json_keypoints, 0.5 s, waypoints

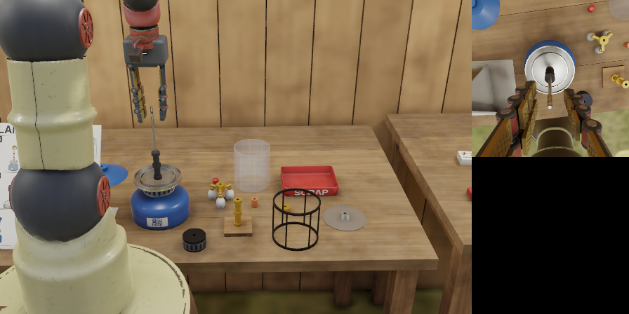R 597 -18 293, 0 0 -100, -4 -100 0, 36. Base. Camera -600 -268 825, 88 4 -48, 4 -100 -1
{"arm": {"points": [596.2, -17.2, 412.6, 597.7, 10.2, 292.5, 595.5, -45.3, 292.6]}, "base": [0.0, 0.0, 0.000]}

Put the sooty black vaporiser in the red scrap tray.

{"arm": {"points": [594.8, -17.2, 314.3, 596.9, 10.3, 194.3, 594.7, -45.2, 194.4]}, "base": [0.0, -0.1, 0.000]}
